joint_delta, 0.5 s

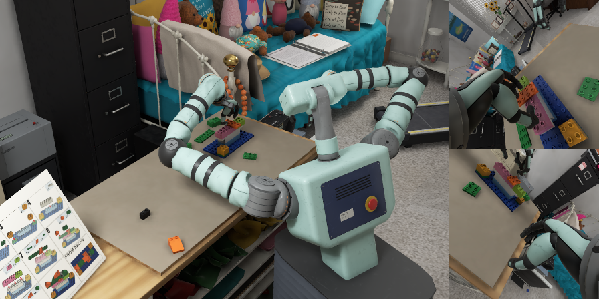R joints 152 94 -105 136 113 -73 74, 468 -180 96, 1 0 -100, 93 37 1, 50, tips 13 8 104, 20 71 106, 5 70 105. L joints 110 57 -54 93 126 -88 24, 584 51 113, 1 0 -100, -42 91 0, 28, tips 13 -11 91, 13 -68 93, 5 -36 62. Torso joints 85. Base. Camera -896 1015 1092, 72 -46 -53, -54 -84 -1

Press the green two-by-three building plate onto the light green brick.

R502505501508505496504501t500500500i500500500m500501500 L516561433760337564851501t500500500i500500500m500500500 B500500500
